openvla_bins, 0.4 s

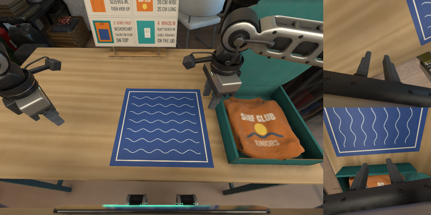R 149 -27 443, 0 57 82, -14 -81 57, 41. L -308 28 416, 0 57 82, 71 58 -40, 29. Base. Head 0 55. Camera 1289, 0 -57 -82

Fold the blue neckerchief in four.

126 136 139 128 131 133 94 152 127 143 128 144 151 78 128 128 128 128 128
